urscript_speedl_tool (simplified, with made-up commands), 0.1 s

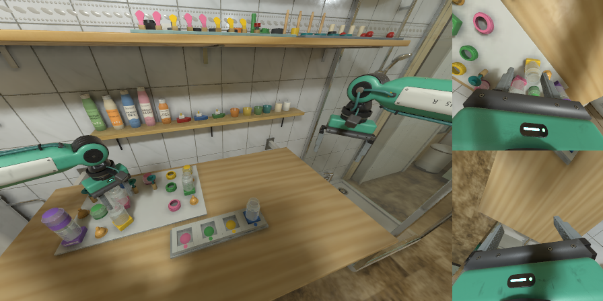R 377 291 427, 0 100 0, -87 0 49, 110. L -378 440 352, 1 100 0, -57 0 -82, 59. Base. Camera 1459, 0 55 83, 100 0 0

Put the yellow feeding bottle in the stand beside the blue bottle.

right: speedl(in_tool([0.000, 0.000, 0.000, 0.00, 0.00, 0.00]), a=5)
right: rq_move(0)
left: speedl(in_tool([-0.090, 0.062, 0.027, -0.01, -0.02, -0.05]), a=5)
left: rq_move(118)
set_base([0.000, 0.000, 0.00])
